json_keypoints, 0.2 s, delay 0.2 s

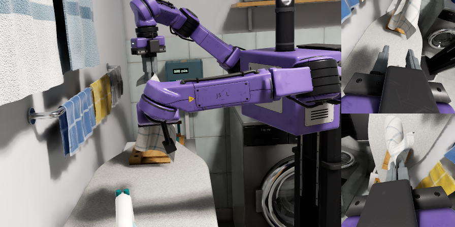R 508 -48 444, -1 0 -100, 99 16 0, 6. L 572 180 356, -19 -87 -46, -98 22 -1, 40. Base. Camera 852 1120 612, -32 -92 -23, -94 34 -7
{"right": {"points": [508.6, -47.9, 563.9, 495.0, -49.8, 443.9, 521.1, -45.5, 443.8]}, "left": {"points": [594.4, 283.5, 411.9, 542.5, 186.1, 356.1, 601.0, 173.1, 356.5]}, "base": [0.0, 0.0, 0.000]}

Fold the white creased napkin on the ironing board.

{"right": {"points": [508.2, -47.3, 563.7, 495.7, -53.2, 443.7, 519.4, -41.5, 443.6]}, "left": {"points": [572.0, 259.2, 382.8, 521.8, 151.8, 347.4, 580.7, 140.9, 347.7]}}
